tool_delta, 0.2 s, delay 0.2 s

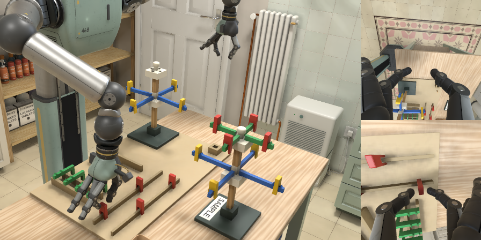R -174 723 871, -7 99 -10, -57 -12 -82, 25, tips 0 -23 145, 23 102 129, 0 20 147, -23 100 132. L 217 499 1592, -1 100 0, 82 1 -57, 40, tips 0 30 145, 23 -101 130, 0 -28 147, -23 -100 131. Base. Camera 795, 3 46 89, 100 -6 0

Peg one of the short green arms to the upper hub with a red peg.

R500499510500500500492t500501500i500501499m500499499r500503497 L500500500500500500499t500500500i500498499m500500500r500497497 B500500500
